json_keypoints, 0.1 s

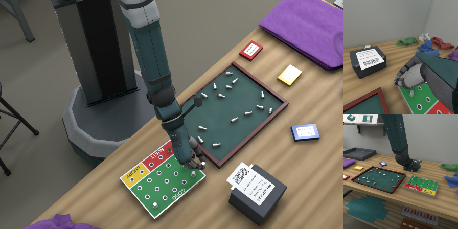R 724 113 75, 30 50 -81, 86 -51 1, 1, tips 14 36 124, 16 58 125, 6 45 63. Camera 1164 -145 1133, -50 19 -84, 38 93 -1
{"arm": {"points": [687.2, 53.3, 172.8, 714.8, 118.4, 75.2, 732.5, 107.8, 75.3], "thumb": [14.0, 35.7, 124.4], "index": [15.8, 57.7, 125.5], "middle": [6.3, 44.8, 63.2]}}

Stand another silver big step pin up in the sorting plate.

{"arm": {"points": [694.8, -1.8, 160.2, 727.9, 59.7, 62.0, 744.1, 47.9, 62.2], "thumb": [16.0, 46.7, 120.4], "index": [17.8, 47.7, 121.5], "middle": [6.2, 45.2, 63.6]}}
